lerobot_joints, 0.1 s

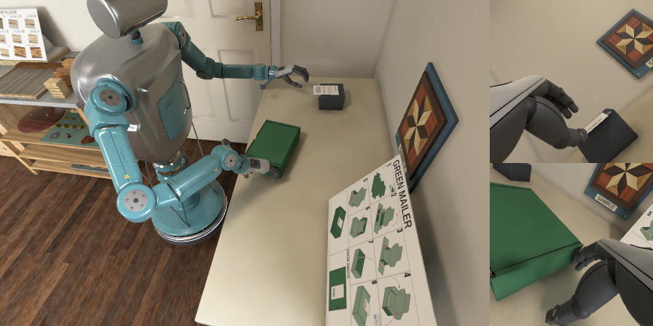R joints 55 50 -65 111 44 -52 51, 505 -148 788, -8 26 -96, 96 26 0, 83, tips 15 -2 124, 21 97 125, 4 96 125. L joints 12 36 0 90 135 -6 -100, 615 395 850, 82 -8 -57, -57 6 -82, 31, tips 15 -24 124, 21 -70 126, 4 -69 126. Torso joints 240. Base. Camera 665 -751 1561, -22 63 -74, 97 23 -10
{"right_j1.pos": 55.0, "right_j2.pos": 50.0, "right_j3.pos": -65.2, "right_j4.pos": 111.2, "right_j5.pos": 43.7, "right_j6.pos": -51.9, "right_j7.pos": 51.2, "right_grip.pos": 87, "right_thumb_x.pos": 15.4, "right_thumb_y.pos": -1.8, "right_thumb_z.pos": 124.1, "right_index_x.pos": 20.9, "right_index_y.pos": 96.9, "right_index_z.pos": 125.3, "right_middle_x.pos": 4.1, "right_middle_y.pos": 96.2, "right_middle_z.pos": 125.5, "left_j1.pos": 11.6, "left_j2.pos": 35.9, "left_j3.pos": -0.1, "left_j4.pos": 90.3, "left_j5.pos": 135.3, "left_j6.pos": -5.8, "left_j7.pos": -99.5, "left_grip.pos": 32, "left_thumb_x.pos": 14.9, "left_thumb_y.pos": -23.9, "left_thumb_z.pos": 124.5, "left_index_x.pos": 20.9, "left_index_y.pos": -69.9, "left_index_z.pos": 125.6, "left_middle_x.pos": 4.0, "left_middle_y.pos": -69.4, "left_middle_z.pos": 125.6, "t1.pos": 240.5, "forward.pos": 0.0, "left.pos": 0.0, "turn_left.pos": 0.0}

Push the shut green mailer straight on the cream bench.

{"right_j1.pos": 58.1, "right_j2.pos": 53.2, "right_j3.pos": -64.8, "right_j4.pos": 114.8, "right_j5.pos": 46.9, "right_j6.pos": -52.3, "right_j7.pos": 45.1, "right_grip.pos": 76, "right_thumb_x.pos": 15.4, "right_thumb_y.pos": 4.5, "right_thumb_z.pos": 124.1, "right_index_x.pos": 20.9, "right_index_y.pos": 91.6, "right_index_z.pos": 125.3, "right_middle_x.pos": 4.1, "right_middle_y.pos": 91.2, "right_middle_z.pos": 125.5, "left_j1.pos": 11.6, "left_j2.pos": 35.8, "left_j3.pos": 0.0, "left_j4.pos": 90.2, "left_j5.pos": 135.3, "left_j6.pos": -5.9, "left_j7.pos": -99.5, "left_grip.pos": 32, "left_thumb_x.pos": 14.8, "left_thumb_y.pos": -24.1, "left_thumb_z.pos": 124.5, "left_index_x.pos": 20.7, "left_index_y.pos": -69.3, "left_index_z.pos": 125.6, "left_middle_x.pos": 4.1, "left_middle_y.pos": -69.4, "left_middle_z.pos": 125.2, "t1.pos": 240.5, "forward.pos": 0.0, "left.pos": 0.1, "turn_left.pos": 0.0}
